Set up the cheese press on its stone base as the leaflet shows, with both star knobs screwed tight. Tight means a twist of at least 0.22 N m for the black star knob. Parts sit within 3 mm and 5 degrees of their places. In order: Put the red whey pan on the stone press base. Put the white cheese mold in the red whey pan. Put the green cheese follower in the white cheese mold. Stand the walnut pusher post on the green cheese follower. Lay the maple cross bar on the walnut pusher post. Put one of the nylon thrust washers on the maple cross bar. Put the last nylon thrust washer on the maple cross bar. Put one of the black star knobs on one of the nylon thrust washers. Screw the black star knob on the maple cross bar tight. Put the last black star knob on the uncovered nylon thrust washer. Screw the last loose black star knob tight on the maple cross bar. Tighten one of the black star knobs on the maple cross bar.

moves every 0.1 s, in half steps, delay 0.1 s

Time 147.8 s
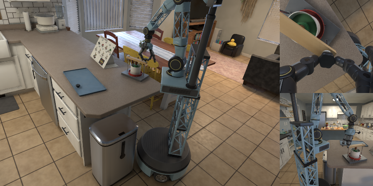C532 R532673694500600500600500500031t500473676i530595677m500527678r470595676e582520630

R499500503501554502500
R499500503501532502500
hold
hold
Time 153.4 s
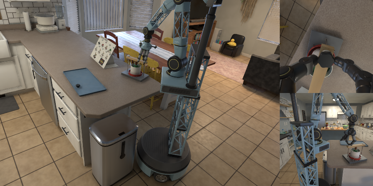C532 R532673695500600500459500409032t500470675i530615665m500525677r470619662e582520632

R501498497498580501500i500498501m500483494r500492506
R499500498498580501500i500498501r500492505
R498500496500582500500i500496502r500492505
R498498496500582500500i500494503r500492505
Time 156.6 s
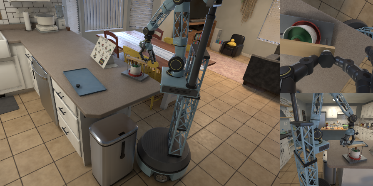C532 R532673694500600500589500454031t500471675i530594676m500526677r470595676e581520630

R501500502500500500500t500509498m500486496
Rt500503499m500495499
Rt500499500m500501500
hold
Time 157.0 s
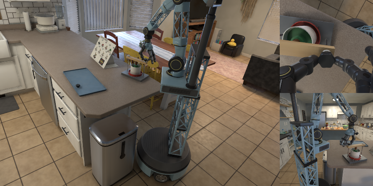C532 R532673694500600499588500453033t500470675i530594676m500527678r470595676e581520630

Rt500499500
R501498502m500501500
R501494502t500497500m500503500
R500486500t500493500i500510495m500507500r500510495
R497472499t500492500i500517491m500507500r500517491
R492456497t500495500i500517490m500505500r500517490
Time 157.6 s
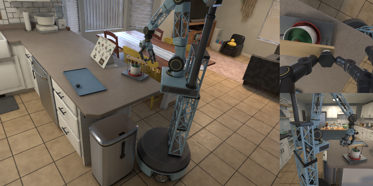C532 R532672694500600500588500453040t500467676i530596676m500531678r470596675e582520630

R470444484500496500500t500498500i500516489r500516489
R441444473500488500500i500514490r500514489
R412474461500472500500i500510492r500511492
R396510452500456500500i500506495
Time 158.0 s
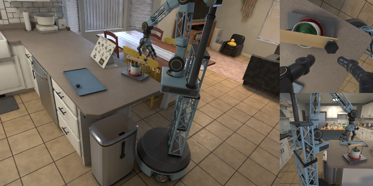C532 R526660691500600500590500457050t500462676i530618662m500536678r470618662e589519626

R390530448500442500500i500502498r500503498
R390534448500432500500i500503497e421512518
R392536449500428500500
R393538451498428501500i500505496
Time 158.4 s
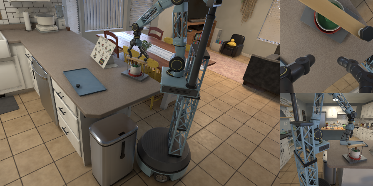C532 R502664680501600501600499497050t500462676i530621661m500536678r470625657e574521628

R391538450499426503500
R390538448499426503500
R392538449499428503500
R392538449499428503500r500501499
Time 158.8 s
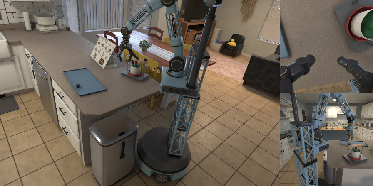C532 R479672670501600500587499550050t500462676i530623659m500536678r470624658e556526631

R392538449499426503500
R392538449501426502500
R393538451501428502500
R392538449499428503500
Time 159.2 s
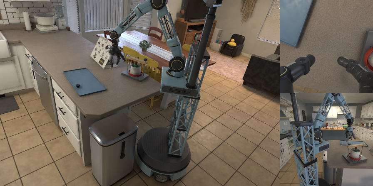C532 R456680659501600500547499588050t500462676i530623658m500536678r470623658e538534634

R392536449499428503500r500502498
R391538450501428502500e423558523
R392538449501426502500e423564523
R393538451498426501500
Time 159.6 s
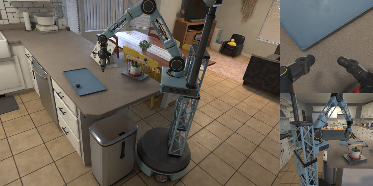C532 R432688648501600501495499600050t500462676i530624658m500536678r470623659e521545638

R393538451498428501500
R391538452499428503500
R391540452499430503500
R393540451501434502500
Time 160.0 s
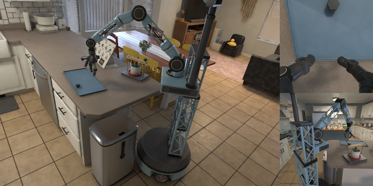C532 R409696637501600500443501582050t500462676i530624658m500536678r470623659e504562641

R395542450501446502500
R400546453499460503500
R423558467500476504500
R450564478502490504500
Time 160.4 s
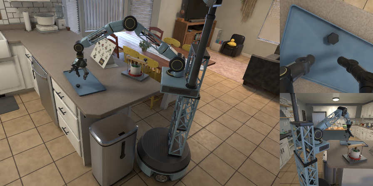C532 R386704626502600500415501552050t500462676i530624658m500536678r470623659e488583638

R476550490
R492532497
R501514502499500503500
R501506502
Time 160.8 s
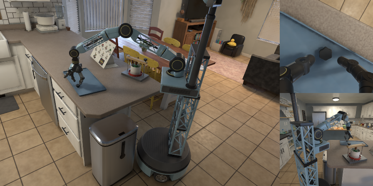C532 R379715623501600501412500548050t500462676i530624658m500536678r470623659e482594635

hold
hold
R504512500
R506524500e497510508
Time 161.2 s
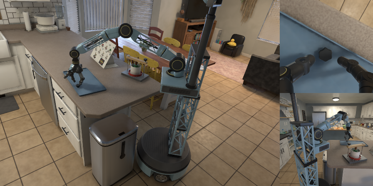C532 R379715623500600500412500548050t500462676i530624658m500536678r470623659e482594636

R504534500
R503534501
R502526499
R499514498
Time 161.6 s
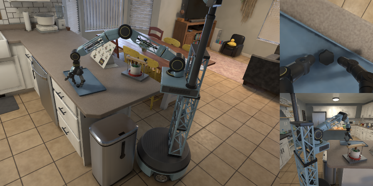C532 R380722624500600500412500548050t500462676i530624658m500536678r470623659e481597637

R500506500
hold
hold
hold
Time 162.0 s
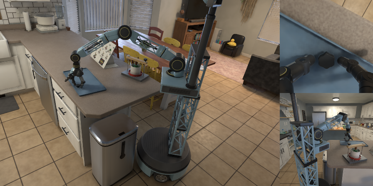C532 R380724623500600500412500548050t500462676i530624658m500536678r470623659e480598637

Rt500503500i500501499m500497500r500502498
Rt500506500m500494500
Rt500510500m500491500
Rt500503500m500498500
Rt500504499i500501499m500494499r500502498
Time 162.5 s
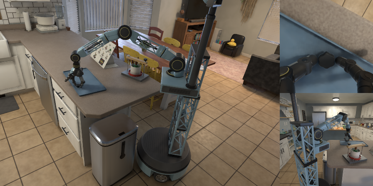C532 R380724623500600500412500548037t500469676i530623659m500529678r470622659e480598637

Rt500508498i500498502m500487497r500498501
Rt500513497i500494505m500479494r500495504
Rt500513496i500491507r500493506
R500498500t500514496i500491507m500481494r500494504
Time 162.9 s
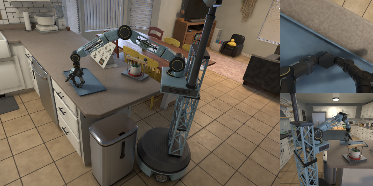C532 R380724623500600500412500548032t500471675i530618663m500526677r470615665e480598637

R500492500i500494504r500496503
R500482500i500497502r500496503
R503462501r500494504
R509440507500498500500i500496502r500497502
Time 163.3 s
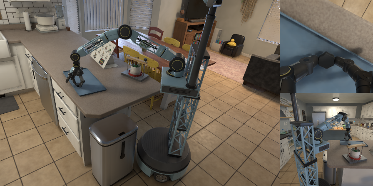C532 R380721623500600500412500548032t500471675i530609669m500526677r470610669e481597637

R527420523500490500500
R546412544500480500500i500496502r500499500
R565424564499464498500i500495503r500499500
R579442575499448498500i500494503r500498501e565424573
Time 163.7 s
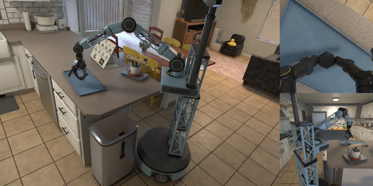C532 R385707628499600500409499541032t500471675i530605672m500526677r470607671e488584640

R586456581501440497500r500495502e570432579
R591460584501436497500
R591462584501434497500i500497501r500495503
R589462584501432497500i500497501r500494503
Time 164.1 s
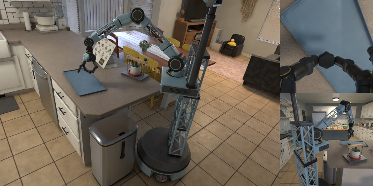C532 R406695647499600500400499493031t500471675i530599675m500526677r470601673e503568656

R589462584501432497500
R589462584499434498500i500498501r500498501
R588462581498436496500r500498501
R584464578500438496500e581472555
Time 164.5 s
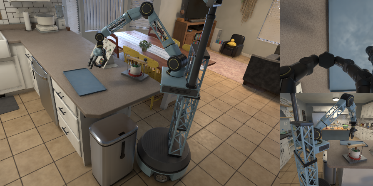C532 R425686665499600500417499445031t500471675i530595676m500526677r470597676e522556669

R581468575501440497500e582476551
R579468575501442497500e581478544
R579468575501444497500
R578466574501444497500
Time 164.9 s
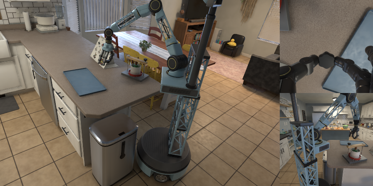C532 R441680679499600500445500417031t500471675i530595676m500526677r470595676e540550680

R577468572499442498500
R575468571499444498500
R575468571501446497500
R574468569501446497500e579492528
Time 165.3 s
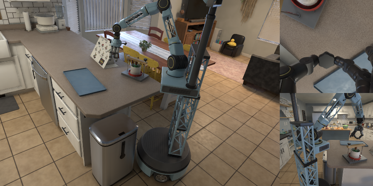C532 R459672696499600500490500400031t500471675i530595676m500526677r470595677e558546686

R574468569499446498500
R576470573499450498500
R581470575501458497500
R577480570502470499500
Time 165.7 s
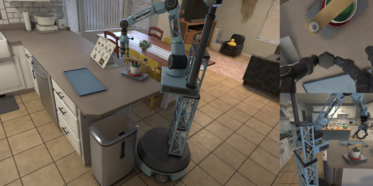C532 R476665712500600500530500404031t500471675i530595676m500526678r470595677e576544691

R562506556500484500500
R540526540499494498500
R516528517499498498500
R503518503
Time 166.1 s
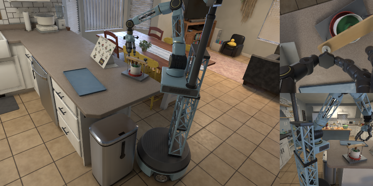C532 R488666723500600500540500409031t500471675i530595676m500526678r470595677e587544694

hold
R500502500
hold
hold
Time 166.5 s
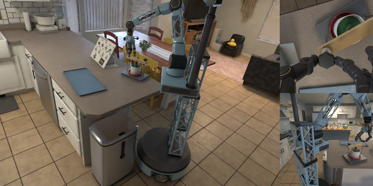C532 R488668723500600500540500409031t500471675i530595676m500526678r470595677e587545695

R502502499
R503506501
R503510501
R500512500
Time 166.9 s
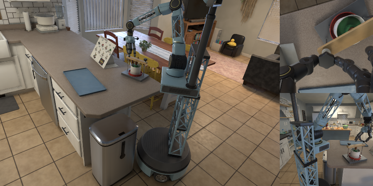C532 R488669723500600500540500408031t500471675i530595676m500526678r470595677e586545695

R500510500e501508508
R500508500
R502504499500508500500
R499500498500518500500
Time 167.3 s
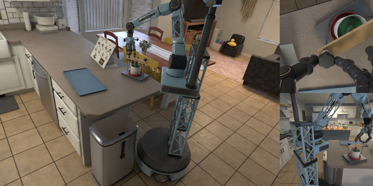C532 R488671723500600500540500409032t500471675i530595676m500526677r470595677e586547697

R499500498500534500500
R499500498500550500500
R499500498501570502500
R499500498501586502500
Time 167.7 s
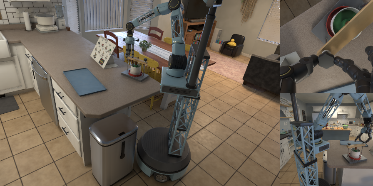C532 R488671723500600499510499400031t500471675i530595676m500526677r470595677e584545694

R498500496500594500500e472478464
R498500496500594500500
R498500496500594500500
R497500497500594500500
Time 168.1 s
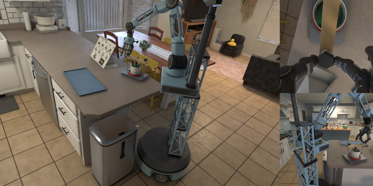C532 R488671723500600500443500418031t500470676i530595676m500525677r470595677e578540685

R497500497500594500500
R497500497500594500500e478490474
R497500497500592500500
R497500497499590503500
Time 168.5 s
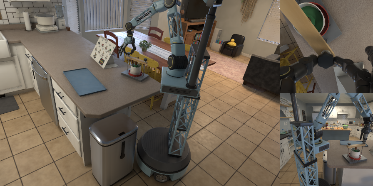C532 R488671723500600500405500468031t500470676i530595676m500525677r470595677e572537679

R497500497499590503500
R495500498500588500500
R495500498500588500500
R495500498501590502500
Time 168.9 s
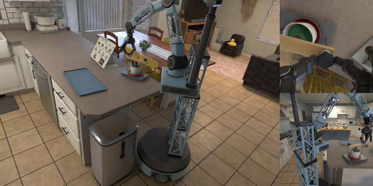C532 R488671723500600500406500535031t500470676i530595676m500525677r470595677e567535673

R495500498501590502500e484496483
R493500499500588500500
R493500499499588503500
R493500499501590502500
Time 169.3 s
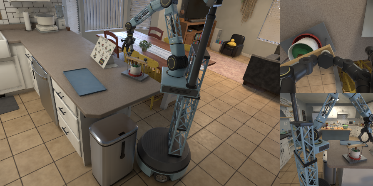C532 R488672724501600500457501590031t500470676i530595676m500525677r470595677e563534669

R494500500501590502500
R494500500501590502500
R494500500500590500500e486500486
R494500500500588500500
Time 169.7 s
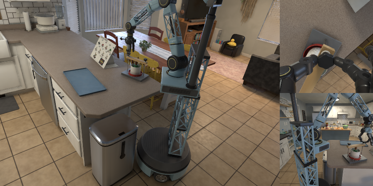C532 R488672723500600500525500597031t500470676i530595676m500525677r470595677e559533664

R494500502501588502500
R494500502501590502500
R496500502501590502500
R496500502501590502500
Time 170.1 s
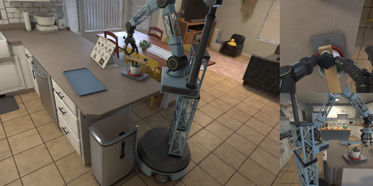C532 R488672723500600500581500559031t500471675i530595676m500526678r470595677e556533660

R496500502498590501500
R497500503498588501500e485500489
R499500503500586500500
R498500501501574502500
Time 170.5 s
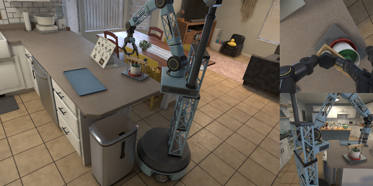C532 R488672723500600499600500495031t500472675i530595676m500526678r470595677e552533657

R498500501501558502500
R498500501500532500500
R499500503500510500500
hold
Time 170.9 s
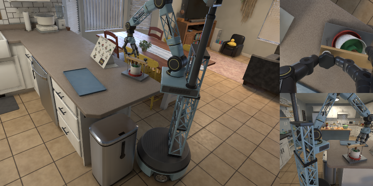C532 R488672723500600500592500460031t500472675i530595676m500527678r470595677e550533654

hold
R500500500t500506498m500490497
R499500498500494500500t500501500m500499500
R499502498500486500500t500499500m500501500
R498502496500474500500
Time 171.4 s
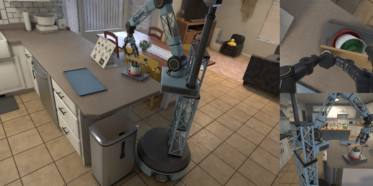C532 R488672723500600500592500462033t500471676i530595676m500527678r470595677e550533654

R499502498500448500500t500499500m500501500
R500502500502424499500t500499500e518498518
R501500502502414499500t500495500i500502499m500504500r500502499
R501500502500412500500i500516492m500505500r500515491
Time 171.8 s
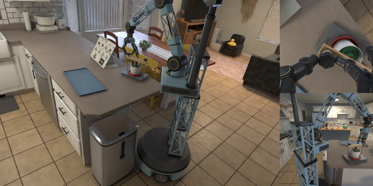C532 R488672723500600500600500498036t500470676i530595676m500530678r470595677e552533656

R499500498500412500500t500496500i500519489m500504500r500521488
R500500500500412500500i500516490r500522486
R501500502500412500500i500512491r500515489
R500500500500412500500t500499500i500512491
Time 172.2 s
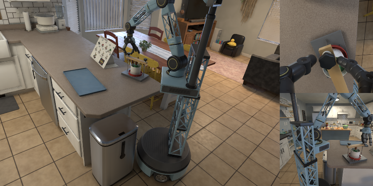C532 R488672723500600500579500561045t500465676i530612667m500534678r470615665e555533660

R499500498500412500500i500509492r500505496e520502522
R499500498500414500500r500505496
R501500502500414500500i500503498r500504496
R498500501499412498500
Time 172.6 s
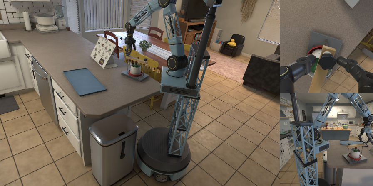C532 R488672723500600500531500595046t500465676i530622659m500534678r470622660e559533664

R499500498499412498500r500503498
R500500500500412500500r500505496e522504521
R500498500500414500500r500503497
R500498500500414500500
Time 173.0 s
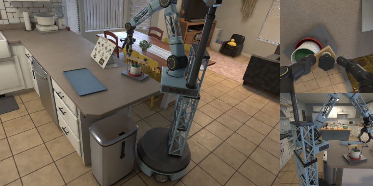C532 R488672723500600500457500590046t500465676i530625657m500534678r470624658e563534668

R499500498500412500500
R502502499500410500500r500503497
R503500501502408499500e522508528
R500500500502408499500
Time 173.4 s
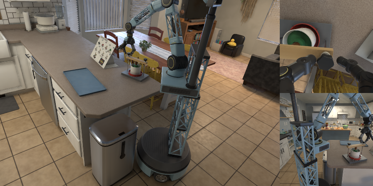C532 R488672723500600500410500543046t500465676i530625657m500534678r470622660e567535672

R500500500499410498500
R499500498499408498500
R499500498500408500500
R502500499500408500500e526512532
